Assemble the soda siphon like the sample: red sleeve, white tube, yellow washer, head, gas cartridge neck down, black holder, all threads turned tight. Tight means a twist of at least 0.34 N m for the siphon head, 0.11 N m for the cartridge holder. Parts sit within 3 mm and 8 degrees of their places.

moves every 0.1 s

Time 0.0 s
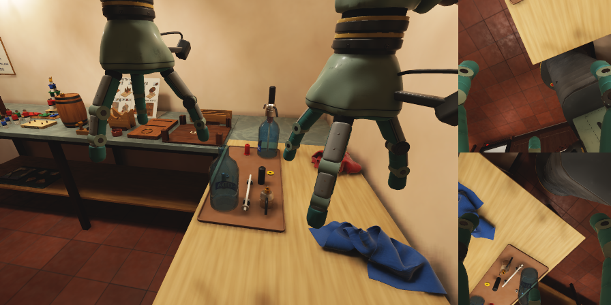C526 R531542311500600500400500507142t500418647i571541647m429541647e593510290 L467534331500600500600500494142t500582647i571459647m429459647e413500295 E503526

R500499499 L500499499
R500497499 L500497499
R500493499e499495501 L500494499e502495502
R500487498e499489501 L500488498e501489502
R500481498e500482502 L500481498e501482502
R500475498e500477501 L500475498e501477502
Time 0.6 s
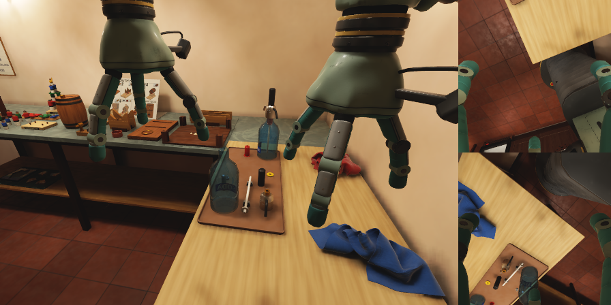C526 R531542311500600500400500507142t500418647i571541647m429541647e593510290 L468534331500600500600500494142t500582647i571459647m429459647e413500294 E503526

R500470499e499472500 L500469499e503473501
R500466499e498469498 L500466499e504470499
R500468499e498471499 L500468499e504471500
R500471498e498473500 L500470498e503473501
R499474499e499476502 L500474498e501475502
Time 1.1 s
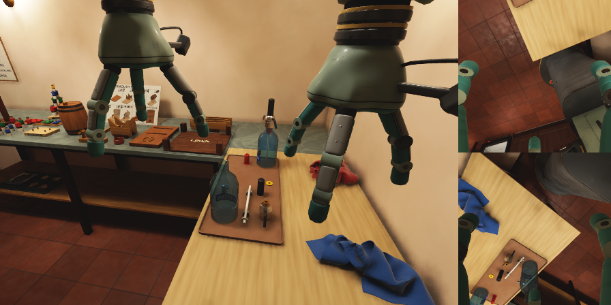C526 R531540311500600500400500507142t500418647i571541647m429541647e592509289 L467532331500600500600500494142t500582647i571459647m429459647e414499294 E503526

R499474499e499475502 L500473499e501475502
R500473499e499474501 L500473499e501474502
R500472499e500473501 L500472499e502474502
R500471498e500473501 L500471498e502473502
R500471498e499473501 L500471498e501473502
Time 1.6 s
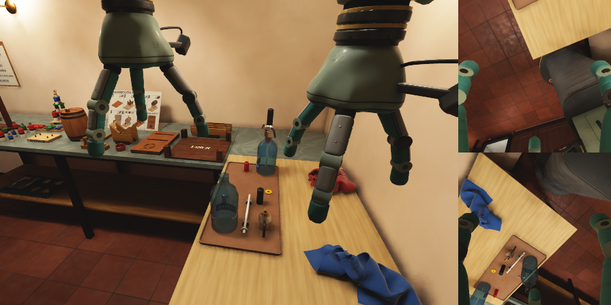C526 R531541311500600500400500507142t500418647i571541647m429541647e592509289 L468532331500600500600500494142t500582647i571459647m429459647e414499294 E503526

R500471498e499473501 L500471498e501473502
R500473499e500474502 L500472499e501474502
R500472499e499474501 L500472499e501474502
R500472499e499474501 L500472499e502474502
R500472499e499474501 L500473498e501474502
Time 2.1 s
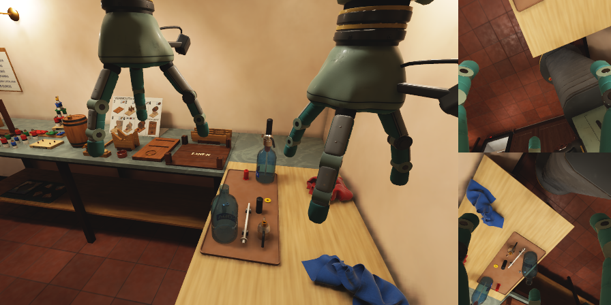C526 R531540311500600500400500507142t500418647i571541647m429541647e592509289 L468532331500600500600500494142t500582647i571459647m429459647e414499294 E503526

R500472498e499474501 L500472498e501474502
R500473498e499474502 L500472498e501474502
R500475498e500476503 L500475498e500476503
R500481499e501480505 L500481499e498479505
R500487499 L500488499e498487505
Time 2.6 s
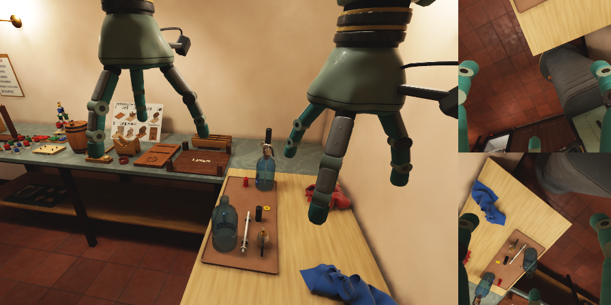C526 R531541311500600500400500507142t500418647i571541647m429541647e592509290 L468533331500600500600500494142t500582647i571459647m429459647e414499294 E503526

hold
hold
hold
hold
hold
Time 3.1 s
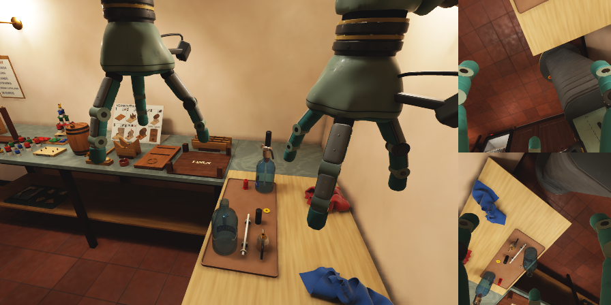C526 R531543311500600500400500507142t500418647i571541647m429541647e593510290 L468534331500600500600500494142t500582647i571459647m429459647e413500295 E503526

hold
hold
B500503497
B499508491
B498515483
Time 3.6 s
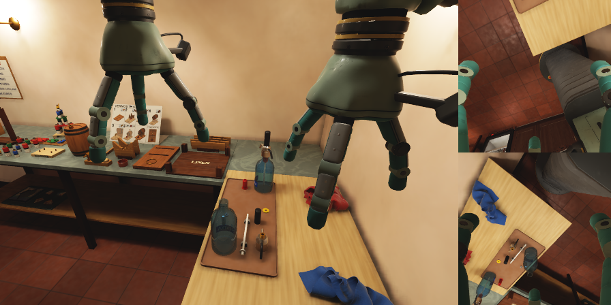C526 R531543311500600500400500506142t500418647i571541647m429541647e592510290 L467534331500600500600500494142t500582647i571459647m429459647e412500294 E503526

R496498498 B497521475
B496528468
B496534461
B496539455
B495544449
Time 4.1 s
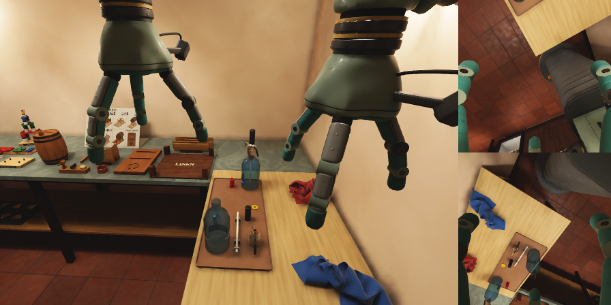C526 R531542311500600500400500506142t500418647i571541647m429541647e592510291 L467534331500600500600500494142t500582647i571459647m429459647e412500295 E503526

L499499500 B495549443
B495553438
B495557434
B494561430
B494564426
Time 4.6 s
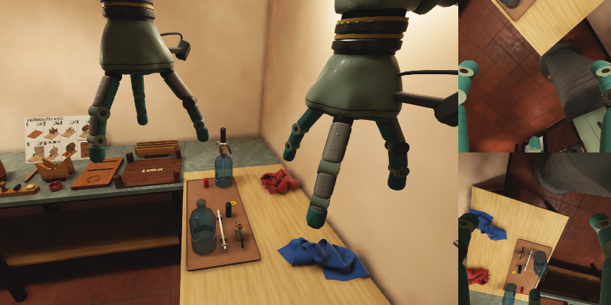C526 R531543311500600500400500507142t500418647i571541647m429541647e592510291 L467534332500600500600500494142t500582647i571459647m429459647e412500295 E503526

B494566423
B495568422
B495569421
B494569420
B494568420
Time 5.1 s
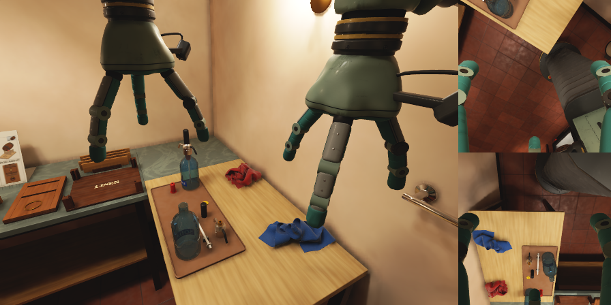C526 R531542312500600500400500507142t500418647i571541647m429541647e593510291 L467534332500600500600500494142t500582647i571459647m429459647e413500295 E503526

B495568421
B495567423
B494565425
B494561429
B495558432
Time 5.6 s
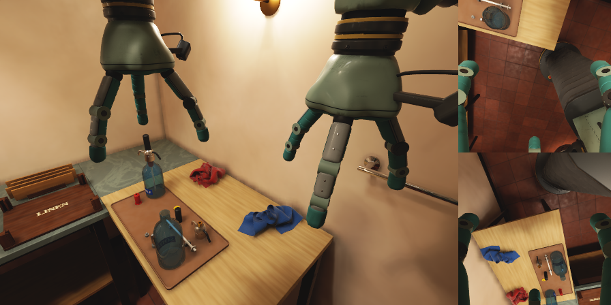C526 R531542311500600500400500507142t500418647i571541647m429541647e593510291 L467534332500600500600500494142t500582647i571459647m429459647e414500295 E503526

B495555437
B495551441
B495546447
B495541453
B496535459
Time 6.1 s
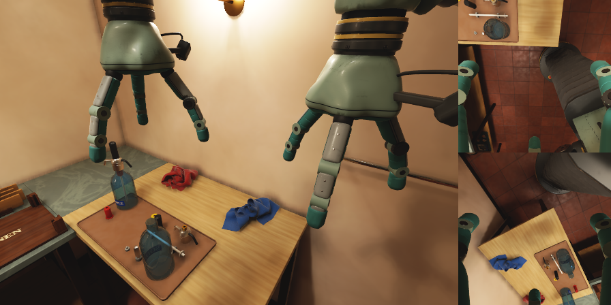C526 R531542311500600500400500507142t500418647i571541647m429541647e593510290 L468534332500600500600500494142t500582647i571459647m429459647e414500295 E503526

B497529466
B497523473
B497517480
B499510487
B500505495
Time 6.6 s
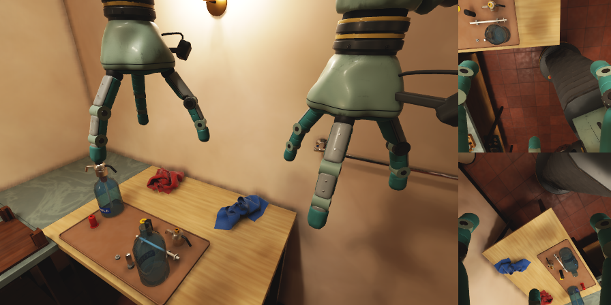C526 R532542311500600500400500507142t500418647i571541647m429541647e594510290 L468534331500600500600500494142t500582647i571459647m429459647e414500295 E503526

B500504498
B501508496
B502515491
B503522488
B503529485
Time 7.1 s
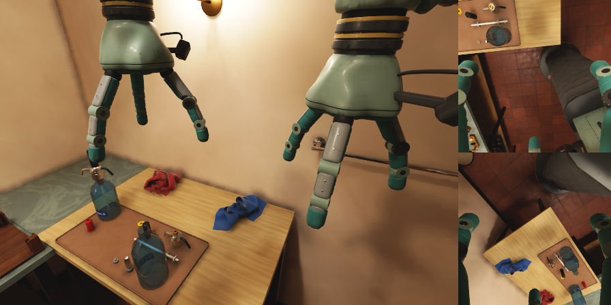C526 R531543311499600500400499507142t500418647i571541647m429541647e590510291 L467534331499600500600501494142t500582647i571459647m429459647e411500295 E503526

B504535482
B505540478
B507545475
B507550473
B508554471
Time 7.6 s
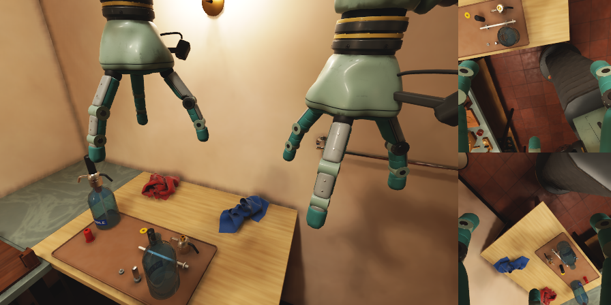C526 R531542311500600500400500507142t500418647i571541647m429541647e592510291 L467534332500600500600500494142t500582647i571459647m429459647e413500295 E503526

B508557469
B509560467
B509564465
B510566464
B510567463
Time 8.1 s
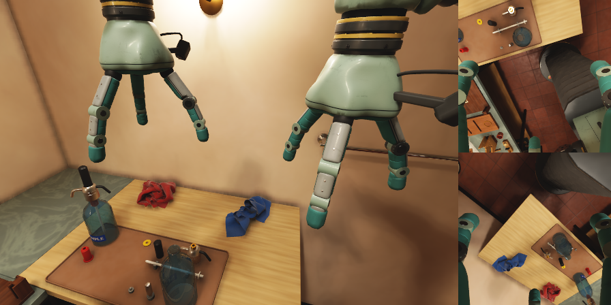C526 R531542311500600500400500507142t500418647i571541647m429541647e592510291 L467534332500600500600500494142t500582647i571459647m429459647e413500295 E503526

B510567463
B510568463
B510567463
B510566464
B509564465
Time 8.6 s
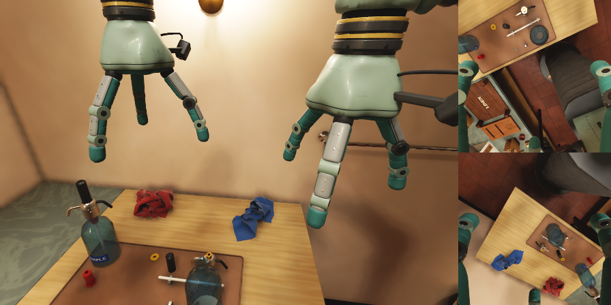C526 R531542311500600500400500507142t500418647i571541647m429541647e593510290 L467534332500600500600500494142t500582647i571459647m429459647e413500295 E503526

B509562466
B509559468
B508556470
B507552472
B506547474
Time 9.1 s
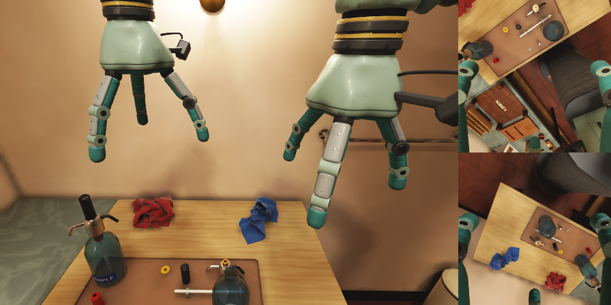C526 R531542311500600500400500507142t500418647i571541647m429541647e593510290 L467534331500600500600500494142t500582647i571459647m429459647e414500294 E503526

B506542477
B505536480
B504531483
B503525487
B502519490
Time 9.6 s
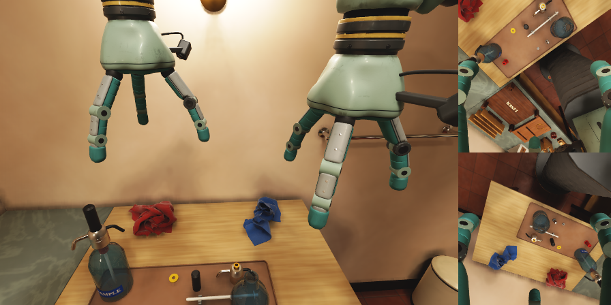C526 R532542311500600500400500507142t500418647i571541647m429541647e593510290 L468534331500600500600500494142t500582647i571459647m429459647e413500295 E503526

B501512493
hold
hold
hold
hold
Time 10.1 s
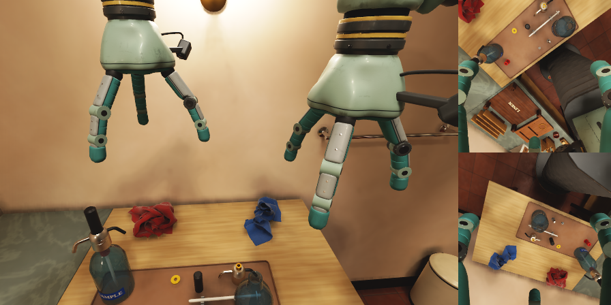C526 R532542311500600500400500507142t500418647i571541647m429541647e594510290 L468534331500600500600500494142t500582647i571459647m429459647e414500294 E503526

hold
hold
hold
hold
hold
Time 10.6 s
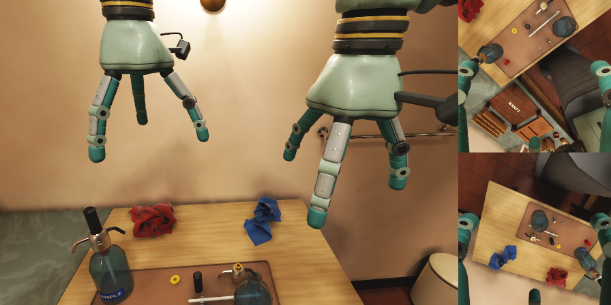C526 R531542311500600500400500507142t500418647i571541647m429541647e593510290 L467534331500600500600500494142t500582647i571459647m429459647e413500294 E503526

hold
E500501
E505514
E516542
E528574
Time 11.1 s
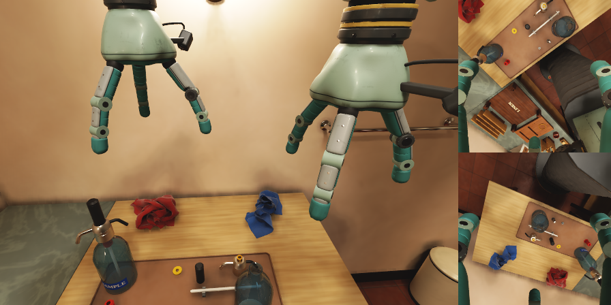C529 R533541310500600500400500508142t500418647i571541647m429541647e594509288 L469533332500600500600500492142t500582647i571459647m429459647e414499296 E504529

E536597
E538601
E531583
hold
hold
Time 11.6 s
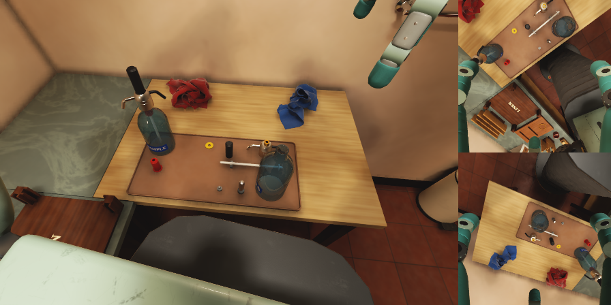C555 R546532306500600500403500525142t500418647i571541647m429541647e603500275 L487524338500600500597500475142t500582647i571459647m429459647e427490312 E514555

hold
hold
hold
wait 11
R494504502501498502500t500506500i495497500m505497500 L494511498500496500500t500494500i495503500m505503500
R487510505502495505500t500512500i490494500m510494500 L489524498500491500500t500488500i489506500m511506500
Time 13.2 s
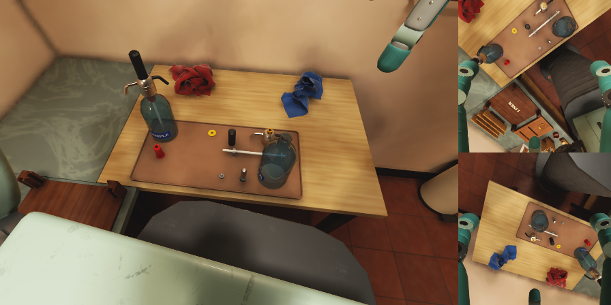C557 R547532306500600500403500526142t500418647i571541647m429541647e603500274 L488523339500600500597500474142t500582647i571459647m429459647e427490314 E514557

R479517510503490509500t500511500i490494500m510494500 L480540494500484500500t500488500i490506500m510506500
R473523514504486513500t500509499i491495499m509495499 L474550491500478500500t500491500i491505500m509505500
R470528516506482517500t500506500i491495500m509495500 L469556486500472500500t500494500i490506500m509506500
R468531517509479520500t500505500i490495500m510495500 L467559483500468500500t500495500i490506500m510506500
R469532517512477522500t500506500i490494500m510494500 L467559481500464500500t500495500i490506500m510505500
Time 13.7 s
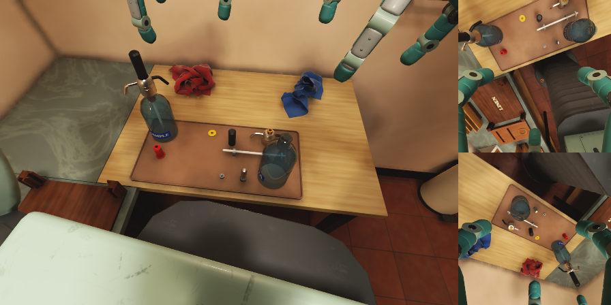C557 R536542313480598505402480504111t500434647i554531647m446531647e605514283 L478545335500600500600500507110t500566647i553469647m446469647e412504319 E514557

R470531516514477523500t500507500i490494500m510494500 L467560482500461500500t500493500i490506500m510505500
R471530515516477523500t500508500i490494500m510494500 L468560484500458500500t500493500i490506500m510506500
R472529514517477522500t500508500i490494500m510494500 L468561486500456500500t500492500i490506500m510506500
R473529514519478522500t500508500i490494500m510494500 L468562490500454500500t500492499i490506495m510506496
R474528515521479521500t500508500i490494500m510494500 L468563493500453500500t500491500i490506491m510506492
